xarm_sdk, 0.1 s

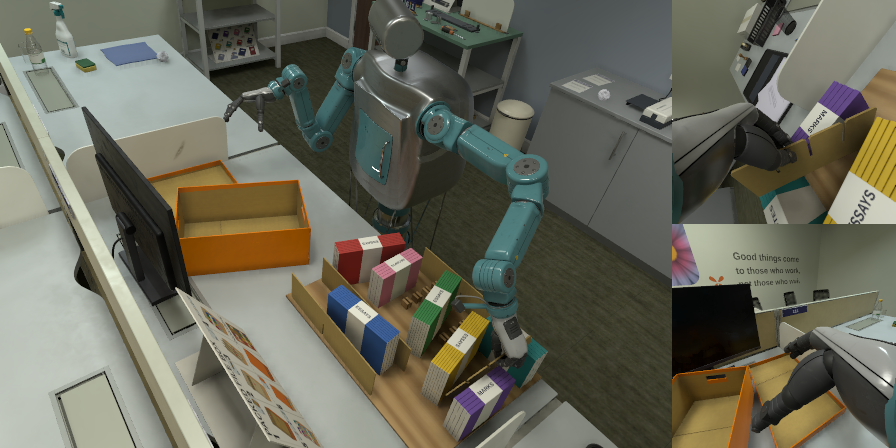R 495 -222 1062, 56 45 -70, 71 -69 12, 96, tips 15 -12 123, 21 106 124, 4 106 125. L 263 773 935, -18 -14 -97, 5 -99 14, 0, tips 15 -41 125, 21 -54 125, 4 -55 126. Base. Camera 957 1132 1862, -40 -64 -65, -88 48 7
right.set_servo_cartesian([495.2, -221.9, 1062.4, 170.0, -45.0, 53.2])
right.set_gripper_position(850)
right.move_thumb(15.0, -12.1, 123.1)
right.move_index(21.2, 105.7, 124.2)
right.move_middle(4.1, 106.4, 125.3)
left.set_servo_cartesian([262.6, 772.8, 934.9, 171.9, 10.9, 1.1])
left.set_gripper_position(0)
left.move_thumb(15.2, -40.7, 124.5)
left.move_index(21.4, -54.0, 125.4)
left.move_middle(4.1, -54.7, 125.5)
base.move(0.0, 0.0, 0.0)

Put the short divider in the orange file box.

right.set_servo_cartesian([495.2, -222.0, 1062.4, 170.0, -45.0, 53.2])
right.move_thumb(15.0, -12.0, 123.1)
right.move_index(21.2, 105.6, 124.3)
right.move_middle(4.0, 106.3, 125.3)
left.set_servo_cartesian([262.9, 772.8, 975.7, 171.9, 10.8, 1.1])
left.move_thumb(16.2, -54.6, 119.5)
left.move_index(20.1, -44.5, 122.5)
left.move_middle(4.3, -50.3, 123.4)
base.move(0.0, -0.1, 0.0)
